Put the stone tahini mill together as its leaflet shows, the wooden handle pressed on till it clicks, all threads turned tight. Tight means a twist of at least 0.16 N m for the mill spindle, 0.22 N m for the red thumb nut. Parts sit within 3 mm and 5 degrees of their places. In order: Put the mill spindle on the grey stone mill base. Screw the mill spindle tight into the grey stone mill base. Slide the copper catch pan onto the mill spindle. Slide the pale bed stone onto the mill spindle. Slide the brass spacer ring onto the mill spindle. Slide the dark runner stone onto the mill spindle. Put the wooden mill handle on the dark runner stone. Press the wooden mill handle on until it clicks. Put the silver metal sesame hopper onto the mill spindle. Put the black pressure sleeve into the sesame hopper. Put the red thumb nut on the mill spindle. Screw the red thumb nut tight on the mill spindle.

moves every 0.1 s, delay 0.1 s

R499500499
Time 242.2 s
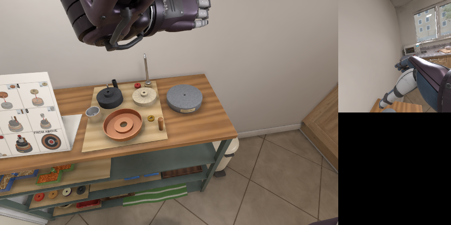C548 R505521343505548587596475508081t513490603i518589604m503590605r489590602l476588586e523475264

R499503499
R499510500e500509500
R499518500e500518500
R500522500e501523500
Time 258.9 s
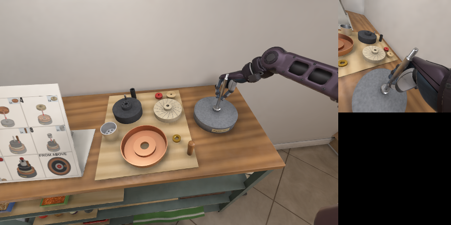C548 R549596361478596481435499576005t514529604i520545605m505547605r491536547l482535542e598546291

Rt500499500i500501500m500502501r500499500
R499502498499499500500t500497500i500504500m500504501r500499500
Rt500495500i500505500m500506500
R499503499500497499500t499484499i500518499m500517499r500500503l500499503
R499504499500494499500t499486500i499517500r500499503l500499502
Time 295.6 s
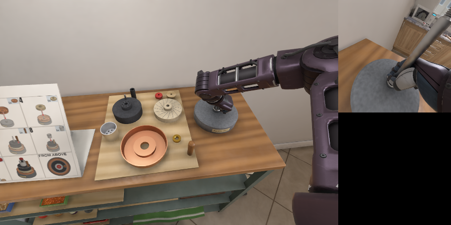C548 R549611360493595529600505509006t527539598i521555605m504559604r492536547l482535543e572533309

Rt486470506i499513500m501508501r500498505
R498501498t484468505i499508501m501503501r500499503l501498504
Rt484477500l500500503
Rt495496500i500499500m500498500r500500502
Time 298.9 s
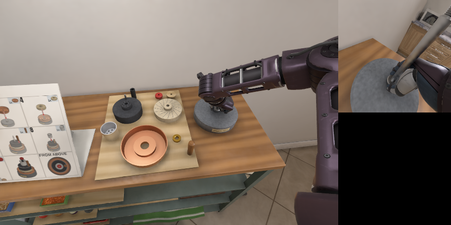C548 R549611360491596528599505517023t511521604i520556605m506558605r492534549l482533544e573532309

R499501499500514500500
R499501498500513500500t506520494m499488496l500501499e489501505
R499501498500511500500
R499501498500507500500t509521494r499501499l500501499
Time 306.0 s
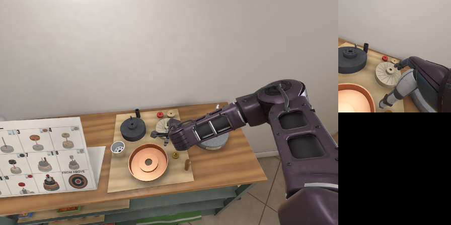C548 R497635342472595511511491599081t512490603i520588605m505590605r491534556l482533550e563560313

R475514466497481499500
R478511464496482499500
R483508468496486498500
R488505476497490499500e497508499
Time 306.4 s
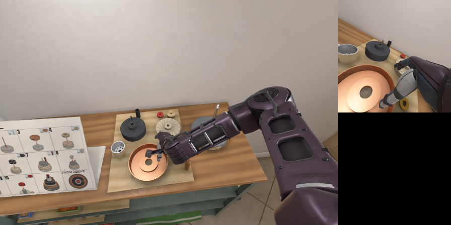C548 R488640328473596500486496599081t512490603i520588605m505590605r491534556l482533550e560563313

R493502486499494499500e501507498
R496501493
R498500497500499500500
hold
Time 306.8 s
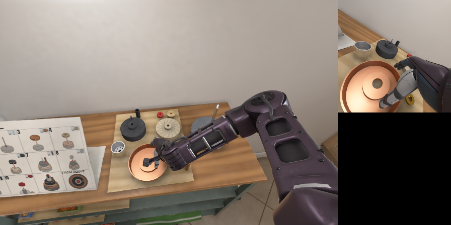C548 R486641324474596497481497598081t512490603i520588605m505590605r491534556l482533550e560565313

hold
hold
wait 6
R490505497
R483511495
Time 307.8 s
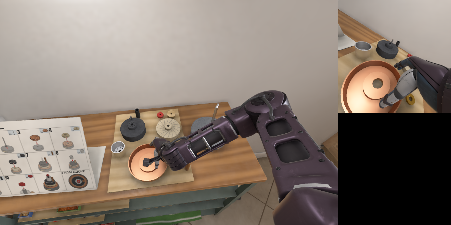C548 R485642324473596497480497598081t512490603i520588605m505590605r491534556l482533550e559566313

R481516495
R486516496
R492517497e489511499
R497517498
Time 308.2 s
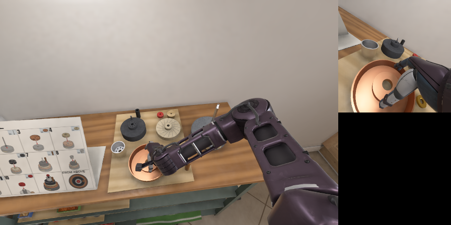C548 R480649322473596497480498598081t512490603i520588605m505590605r491534556l482533550e553572312

R499516499500500500500
R499515499
R499509499
hold
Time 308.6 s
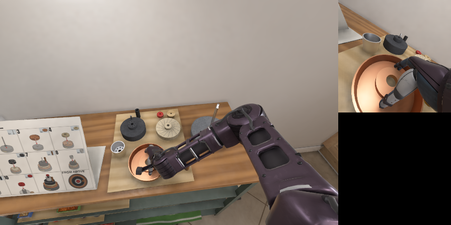C548 R480654322473596497480498598081t512490603i520588605m505590605r491534556l482533550e551576311

hold
R499500499t500509502i500495501m500495500
Rt500510501i500495500
Ri500496500m500495500
Rt500501500i500504499m500495500
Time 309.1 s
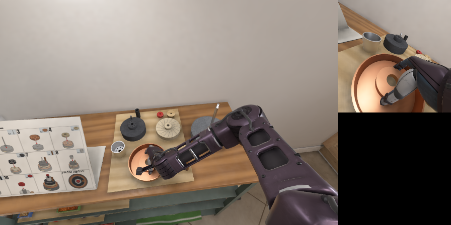C548 R480654322473596497480498598077t512495604i520583606m505585605r491534556l482533550e551576311

Rm500495500
Rm500495500
Rt501515502i500497501r500500499l501500499
Rt501527501i500490502m500491500r500500497l501500498
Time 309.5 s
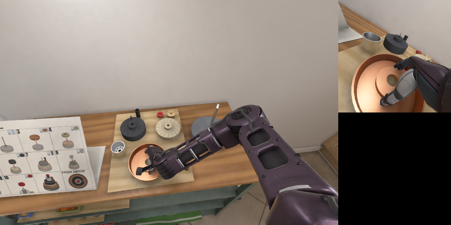C548 R480654322473596497480498598078t512494604i520586605m505582605r491534556l482533550e551576311

Rt502536499i499485503m500486500
Rm500484499l500500498
Rm500483499r500500498l500500498
Rt501531498i499486502r500500498
Rr500500498l501500498
hold
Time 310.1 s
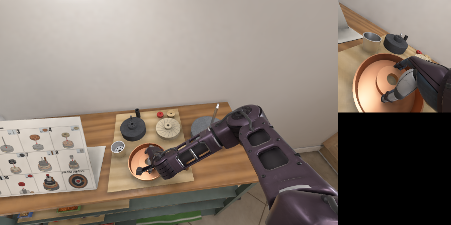C548 R480654322473596497480498598073t512498605i520584606m504583605r492534551l482533546e551576311

Rr500500498l500500498
R499499499
R501493500
R503485502500501500500r500501498l500501498
R511479506500503500500
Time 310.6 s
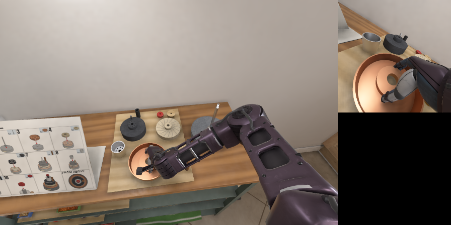C548 R480652322474596497481498598073t512499605i520584606m504584605r492534549l482533544e553574311

R521475511500505500500e520478503
R532472515500508500500e528474501
R537468518500510500500e533472498
R538464519500510500500m501483499r500501499l500501500e534471495
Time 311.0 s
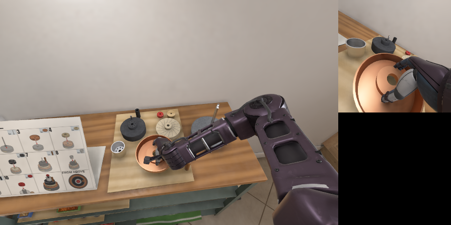C548 R492641329473596499491498600073t512499605i520584606m504584605r492534548l482534543e564565311

R535461518500510500500e531467494
R531456516500510500500
R526454513500510499500
R522451511500510499500
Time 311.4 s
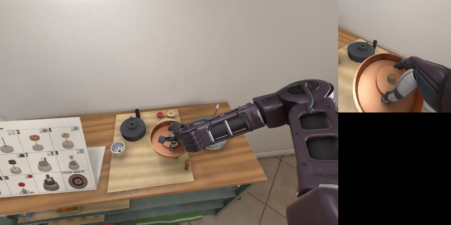C548 R505625336473596503506498600073t512499605i520584606m505584605r492535547l482535543e576552308

R521448511500511500500
R522449511500511500500e519466487
R526452513500511499500e519467485
R532460516500512499500e521475482
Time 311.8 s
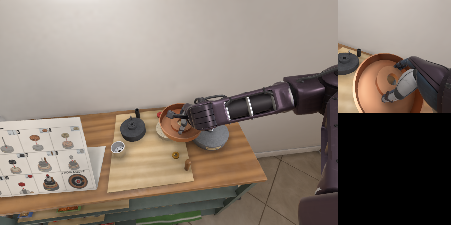C548 R515605341474596507521499598073t512499605i520584606m505584605r492535547l482535543e584539303

R538469520500513500500e522484480
R544481523500513500500e522494480
R547491524501512499500e521499481
R547499524501510499500e518502483
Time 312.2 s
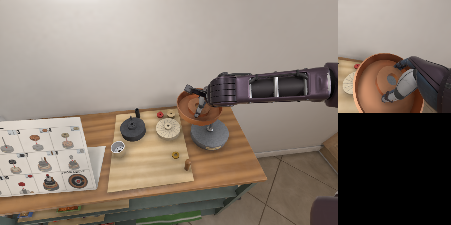C548 R533597351476596511538499592073t512499605i520584606m505584605r492535547l482535543e593535295

R542504522501509500500
R534505517500508500500
R523503511500506499500
R512500506
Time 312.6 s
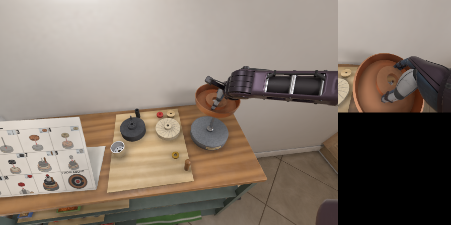C548 R547599359477596514548499588073t512499605i520584606m505584605r492535547l482535543e597537291

R504499502
hold
hold
hold
R499509498
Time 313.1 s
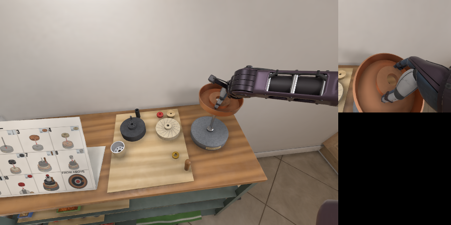C548 R549599360478596514549498587073t512499605i520584606m505584605r492535547l482535543e597537291

R499521497
R498534498
R498541499e492517510
R499546499e493519509
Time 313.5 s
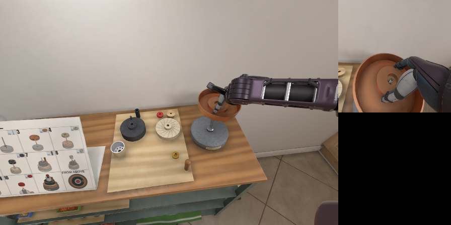C548 R549610360478597514549498587073t512499605i520584606m505584605r492535547l482535543e595543294

R499548498
R500547498
R499543498e490522508
R499535498e490519507
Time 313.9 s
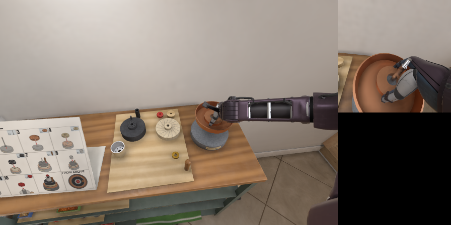C548 R549630360478597514549498587073t512499605i520584606m505584605r492535547l482535543e591553298

R499525499t503530498i498486502r500501500e493515504
R499517498e495512502
R499511498e497509501
R499508499e498505501
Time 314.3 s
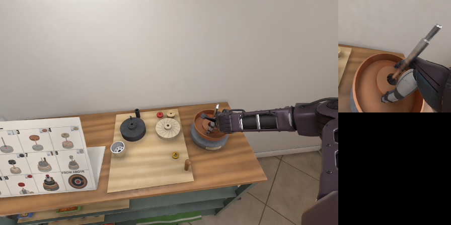C548 R549640359478597514549498587073t513498604i520584606m505583605r492536547l482535543e589557299

R499508499e497504502
R499508499
R499509499t501523500i499490502m501487500
Rt500508501i500497501m500496501
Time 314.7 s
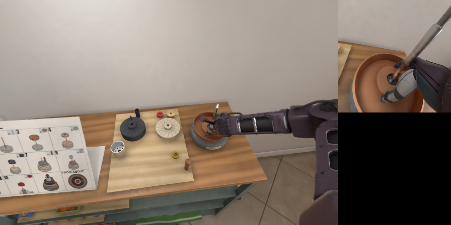C548 R549645360478596514549498587073t513498604i520584606m505583605r492536547l482535543e587560300

Rt500499500i500501500m500501500
Rt500497500i500503499m500503500
Rt500496500m500505500
Rt500493499i500503499m500506500r500500501l501498502
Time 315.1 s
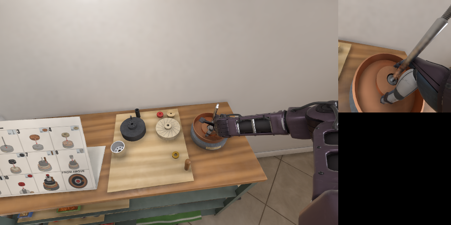C548 R549645360478596515549498587078t513495604i520586605m505585605r492536547l482535543e587560300

Rr500498505l500499502
Rt500497499i500504499m500504500r500499504l500498504
Ri500502499l500500503
Rr500498503
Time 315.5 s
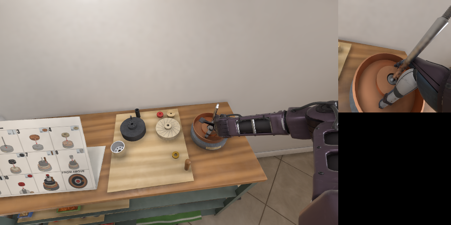C548 R549645360478596515549498587081t513489603i520589604m505591605r492535551l482533546e587561300

Ri500501500r500498503l500500501
Rm500499500l500500501
Rl500500501
Rr500501501l501499502
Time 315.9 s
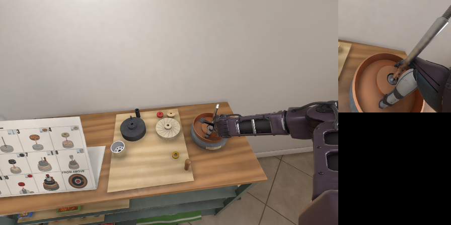C548 R549645360478596515549498587081t513490603i520589604m505592605r492533554l482533548e587561300

Rm500498500r500501501
Rl500500501
Rm500498501l500500501
Rm500498501
hold
Rm500497501
hold
hold
R499500499m499496500
hold
hold
hold
hold
Rm500498501
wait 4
Rm499499501
hold
hold
Rm499499500
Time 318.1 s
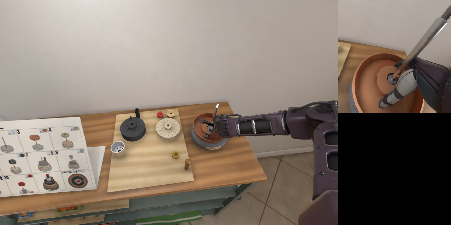C548 R549645360478596515549498587081t513490603i520590604m505590605r492534555l482533550e587560300

hold
hold
hold
hold
hold
hold
hold
hold
Rm499500500
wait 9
Rm500501500
hold
hold
hold
R501489499
R505477496t500509501i500493501m500494500
R514468491501500501500t500517501i500485501m500488500
R520465486502499500500i500486501m500488500
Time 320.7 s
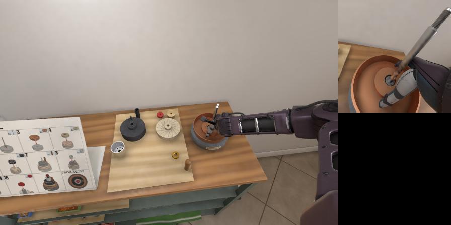C548 R551639358478596515549498587080t513494604i520585605m505587605r492534555l482533550e593556296

R516456489504498499500t500513500i500488500m500488500
R507448494506496499500i500495500m500489500
R496445498508494499500i500496500m500495500
R488447500508493499500i500497500m500495500
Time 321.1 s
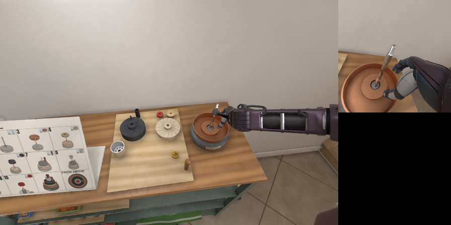C548 R556621355478595520545492589050t513509604i520571605m505572605r492534555l482533550e602549287

R475454504507493500500t500507500i500497500m500499500l500500499
R463463507505493500500t499500500i500499500l500501500
R453474509503492500500i500499500m500499500l501500500
R448485510502492500500l500500501e476490528
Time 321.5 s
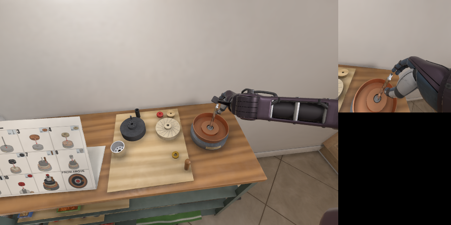C548 R545603358476593527536483592044t513513604i520569605m505570605r492534555l482533550e599544290

R447500510500491500500t500498500
R451514510498490500500
R458529509496489500500
R467540508495489500500e472515521
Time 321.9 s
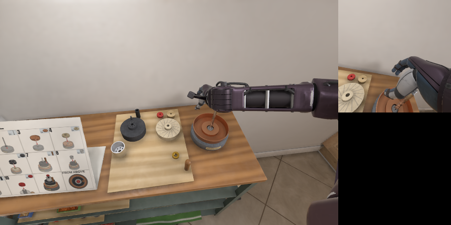C548 R525605362473594522523484596046t512510604i520568605m505569605r492534555l482533551e587546302

R472547506494490500500
R475548505494490499500
R477549504493490499500
R479546504494491499500
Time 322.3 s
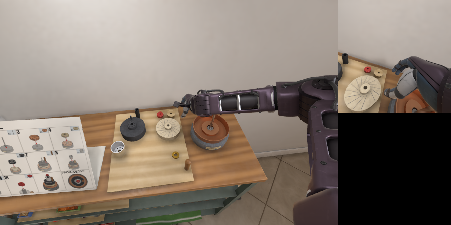C548 R513624364471595509509493599046t512510604i520568605m505569605r492534555l482533551e575554309

R483536504495493499500e475517509
R488525502497495499500e480510507
R493514501
R497507499499499499500
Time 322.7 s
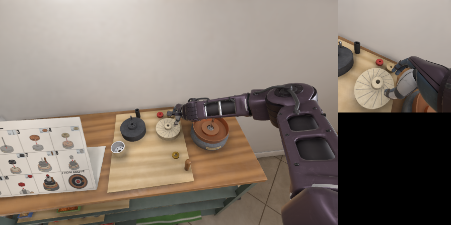C548 R507638365472596500499499600046t512510604i520568605m505569605r492534555l482533551e567559311

hold
hold
R499500499
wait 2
R491505499
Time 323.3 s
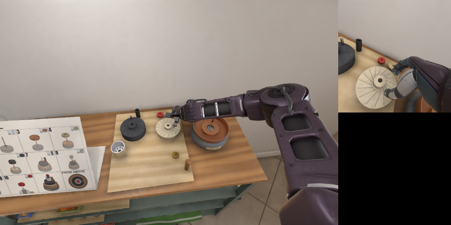C548 R506639366473596499499500600046t512510604i520568605m505569605r492534555l482533551e566559312

R483512498
R481516498
R487516499
R493516499
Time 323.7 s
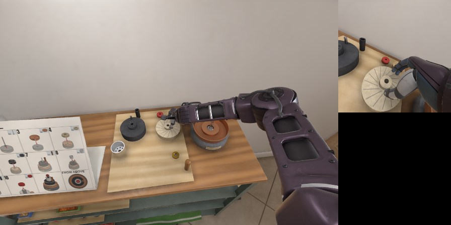C548 R501644365473596499499500600046t512510604i520568605m505569605r492534555l482533551e560565312

R497515499
R499509499
hold
hold
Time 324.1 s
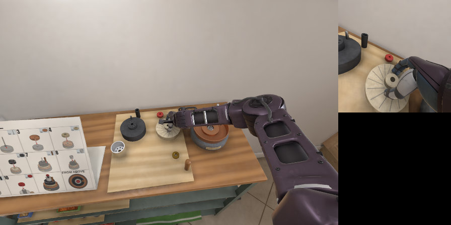C548 R500649366473596500499500600046t512510604i520568605m505568605r492534555l482533551e559568312

Rt500505500i500495500m500495500
hold
Rt500505500i500495500
R499501498t500504500i500495500m500495500
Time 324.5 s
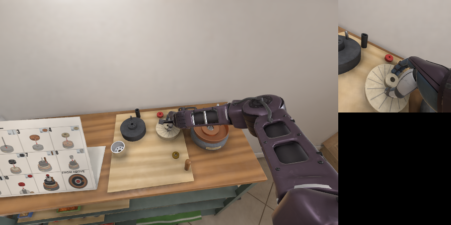C548 R500649366473596500499500600038t513514604i520564605m506566605r492534555l482533551e559568312

Rt500504500i500495500
Rt500499500i500495500m500495500
Ri500494500m500496500
Ri500499500m499496501
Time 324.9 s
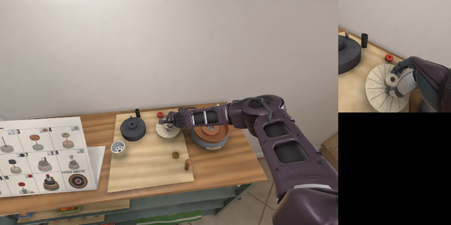C548 R500649366473596500499500600034t512514604i520560606m506562605r492534555l482533551e559568312

Rm499496500
Rm499495500
hold
Rm500495500
Rm500495500
Rm500494500
hold
Rm500494499
Rt500507499i500496499m499495498l500500499
Rt502522496i499488497m499489496r500500498l500500498
Rt503534489i498482495m499483493l501500498
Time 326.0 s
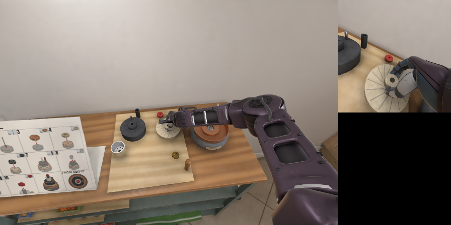C548 R500648366473596500499500600031t513515604i520558605m506559605r492534555l482533550e559568312

Rt504537485i497481493m499480491r500500497l501500498
Rt504537485i497480493m499479491l501501498
R500501498500500500500i497479493r500500498
Rm498479491r500500498l500500498
Rr500500498l500500498
hold
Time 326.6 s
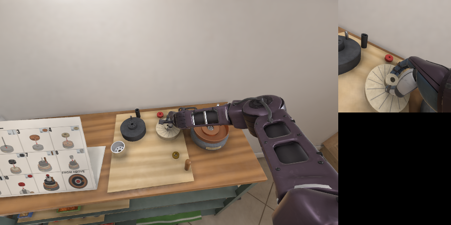C548 R500648366473596500499500600028t513517604i520558606m506558605r492534550l482533546e559568312

Rt503536485r500500498l500500498
R500498498
R500492498
R500483498500501500500r499501499l500501499e505486502
R499473498500503500500e506480503
